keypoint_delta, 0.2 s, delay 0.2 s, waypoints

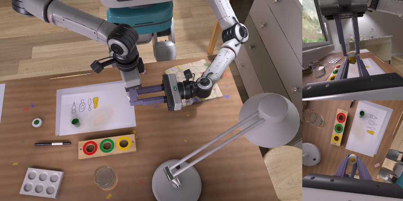R -73 710 418, 0 100 0, -28 0 96, 35. L -74 746 418, -99 0 -16, -16 0 99, 29. Base. Camera 1629, -1 88 48, 100 1 0

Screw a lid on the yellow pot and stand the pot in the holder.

R498500498485499509517499492 L500500501501500484499499508 B499500500
